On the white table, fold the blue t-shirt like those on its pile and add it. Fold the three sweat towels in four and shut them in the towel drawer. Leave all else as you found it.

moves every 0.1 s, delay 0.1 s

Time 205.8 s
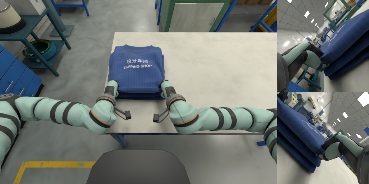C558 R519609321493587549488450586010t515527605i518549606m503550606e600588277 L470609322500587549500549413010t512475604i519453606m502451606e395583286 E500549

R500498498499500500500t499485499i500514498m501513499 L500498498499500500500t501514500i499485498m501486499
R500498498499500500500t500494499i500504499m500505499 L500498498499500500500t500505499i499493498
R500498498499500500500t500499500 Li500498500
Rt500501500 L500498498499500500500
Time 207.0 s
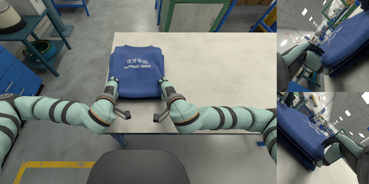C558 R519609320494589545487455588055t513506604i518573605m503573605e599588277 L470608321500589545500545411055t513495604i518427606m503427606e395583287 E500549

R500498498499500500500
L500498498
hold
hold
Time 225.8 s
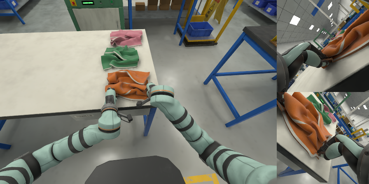C555 R510624331499599510490490599000t511536602i517536603m504539604e564619265 L465621331488576563514564425000t513471606i519459605m504458605e406613253 E494546

R500501498 L500497499
R501497498501500500500 L499494497
R502492499503500500500t504512495 L498491496499501500500
R503486499505500500500i498492496 L497487495498501500500
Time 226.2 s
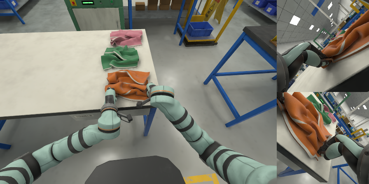C555 R510623331499599511490489599000t511537602i518536603m504539604e565619264 L465620330488577563514564425000t513471606i518459605m503458605e406613253 E494546

R504481499506500501500 L496484494497501499500
R504479498506500501500e505497504 L495483493497502499500
R504481498506500500500 L496483494498502500500
R503485499504500500500i498494497m500496498 L497487495498501500500e498498503
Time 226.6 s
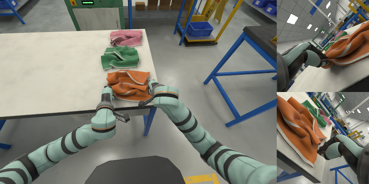C555 R511616331498598519491481598000t511538602i518536603m504539604e566618265 L463614328491579560513561422000t513471606i518459605m503458605e405613252 E494546

R502489500503500500500 L497491496e498498503
R501494500 L499494498
R501497499t502504499i498499499m501499499 L500497499
Rt501497501i499503501m500501500
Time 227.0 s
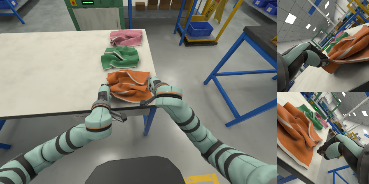C555 R512612331498597524491476597000t511538602i519536603m503539604e566618266 L462610326491580559512559420000t513471606i518459605m503458605e404612252 E494546

Rt501497501i500503501
Rt501496501i501502501m500501500
R500500499499500500500t501491501i502508502m499507501
R500502499498500500500t501482502i501518503m499517502
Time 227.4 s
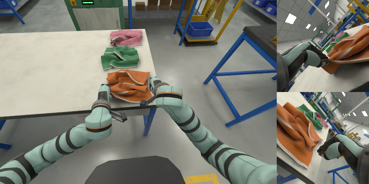C555 R512611331498597524491476597000t511536602i519540605m503541605e566618266 L462610327491580559512559421000t513471606i518459605m503458605e404612252 E494546

R499503499497500500500t500478501i501523501m499519501
R499503499496500500500t500483501i501521500m501518500
R499504499495500500500i499514498m501511499
R499505498495500499500t501496500
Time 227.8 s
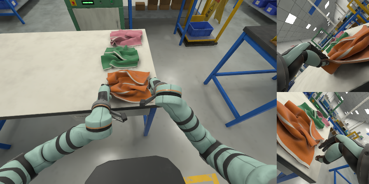C555 R512613331498598519491481598030t511516604i520559607m502560606e565618266 L462610327491580559512559421000t513471606i518459605m503458605e404612252 E494546

R499505498495500499500
R499505499495500500500t501500500i499500499
R499505499495500500500
R499505499495500499500
